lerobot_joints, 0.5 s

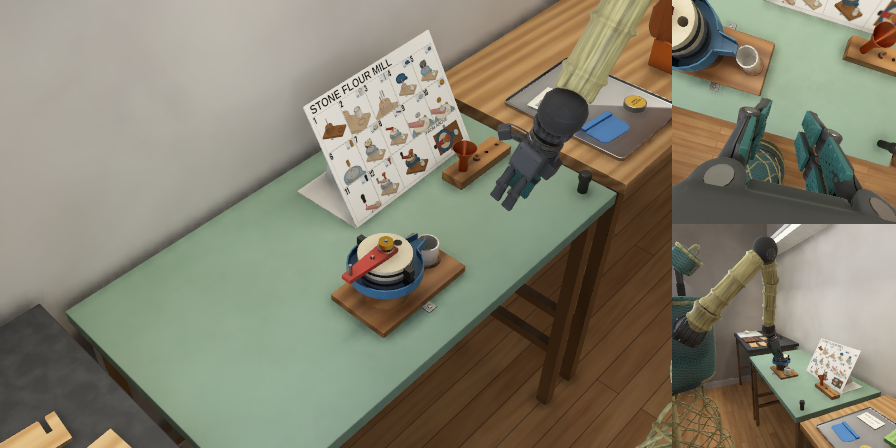R joints 140 17 25 134 76 29 111, 587 -113 205, 31 2 -95, -7 -100 -5, 42. Torso joints 736. Base. Camera 12 1036 1299, 49 -54 -69, -76 -65 -3
{"j1.pos": 140.4, "j2.pos": 16.9, "j3.pos": 25.1, "j4.pos": 134.0, "j5.pos": 76.4, "j6.pos": 29.5, "j7.pos": 110.6, "grip.pos": 38, "t1.pos": 736.1, "forward.pos": 0.0, "left.pos": 0.0, "turn_left.pos": 0.0}

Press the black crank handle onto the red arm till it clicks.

{"j1.pos": 141.2, "j2.pos": 28.5, "j3.pos": 13.4, "j4.pos": 136.7, "j5.pos": 65.3, "j6.pos": 30.0, "j7.pos": 112.6, "grip.pos": 48, "t1.pos": 736.4, "forward.pos": -0.2, "left.pos": 0.0, "turn_left.pos": 0.0}
